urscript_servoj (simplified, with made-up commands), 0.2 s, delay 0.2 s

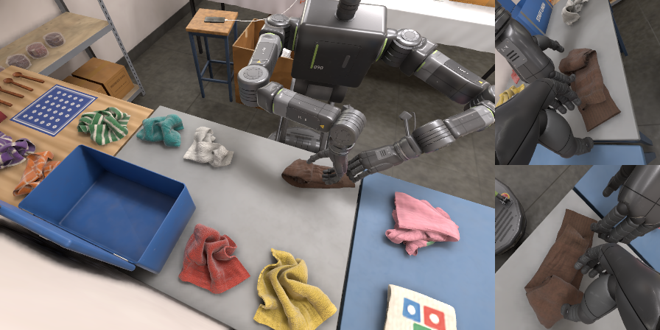R joints 99 6 -85 74 89 -92 -17, 501 19 857, -4 -55 -83, 6 83 -55, 60, tips 15 9 124, 21 84 125, 4 84 125, -13 85 122, -28 86 109. L joints 89 56 -77 107 102 -62 -28, 478 160 851, 0 0 -100, -26 97 0, 55, tips 14 -12 125, 21 -82 125, 4 -82 126, -13 -82 122, -28 -85 109. Torso joints 180. Base. Camera 964 -108 1514, -53 -14 -84, -25 97 0
right: servoj([1.7349, 0.1002, -1.4778, 1.2970, 1.5596, -1.6005, -0.3038])
right: rq_move(96)
right: set_thumb([0.015, 0.009, 0.124])
right: set_index([0.021, 0.084, 0.125])
right: set_middle([0.004, 0.084, 0.125])
right: set_ring([-0.013, 0.085, 0.122])
right: set_little([-0.028, 0.086, 0.109])
left: servoj([1.5468, 0.9720, -1.3354, 1.8688, 1.7735, -1.0901, -0.4846])
left: rq_move(108)
left: set_thumb([0.014, -0.012, 0.125])
left: set_index([0.021, -0.082, 0.125])
left: set_middle([0.004, -0.082, 0.126])
left: set_ring([-0.013, -0.082, 0.122])
left: set_little([-0.028, -0.085, 0.109])
set_torso([0.180])
set_base([0.000, 0.000, 0.0000])

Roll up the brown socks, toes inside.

right: servoj([1.6699, 0.3134, -1.3838, 1.5053, 1.5845, -1.4141, -0.3063])
right: rq_move(95)
right: set_index([0.021, 0.085, 0.125])
right: set_middle([0.004, 0.085, 0.125])
right: set_little([-0.027, 0.087, 0.109])
left: servoj([1.5458, 0.9721, -1.3360, 1.8676, 1.7733, -1.0903, -0.4863])
left: set_thumb([0.015, -0.011, 0.125])
left: set_ring([-0.012, -0.083, 0.122])
set_base([0.000, 0.000, 0.0002])
